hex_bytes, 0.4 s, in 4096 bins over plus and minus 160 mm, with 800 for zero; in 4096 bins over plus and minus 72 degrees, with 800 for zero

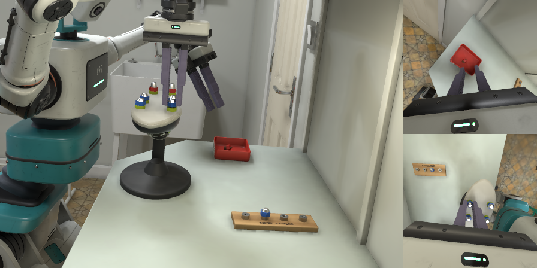R -43 226 1026, 0 100 0, -100 0 5, 17. L 62 311 1384, 49 86 -14, 62 -45 -64, 30. Base. Camera 450, 2 28 96, 100 -8 0

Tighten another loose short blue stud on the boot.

80280480380080074BC87800800800800800800C3F800800800
